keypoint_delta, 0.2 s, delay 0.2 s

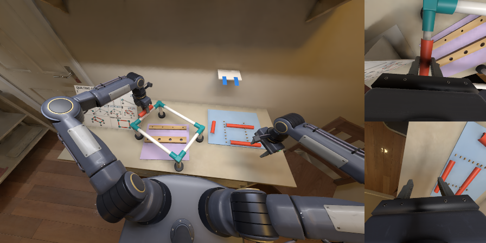R 388 589 252, 0 100 -1, -31 1 95, 65. L -238 599 526, 0 100 0, 80 0 -60, 27. Base. Camera 780, 0 81 59, 100 0 0

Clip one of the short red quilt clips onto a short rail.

R500500500500500500500500500 L501520501480499516524500484 B500500500
